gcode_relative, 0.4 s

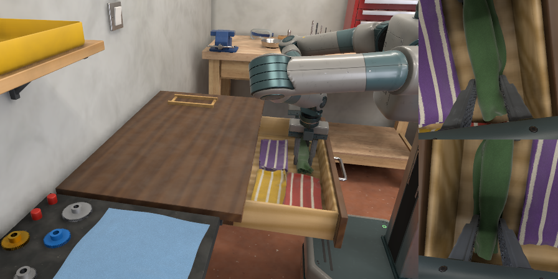R 350 -102 701, -3 14 -99, 100 -1 -3, 33. L 350 54 702, 0 -14 -99, -100 1 0, 41. Base. Camera 461 1190 1333, 19 -88 -45, -98 -21 1

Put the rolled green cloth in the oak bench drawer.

T1 G91 G1 X-0.4 Y-0.3 Z0.8 A0.0 B0.0 C0.0 S34.6
T2 G91 G1 X0.0 Y0.4 Z1.2 A-0.3 B0.2 C0.0 S29.9
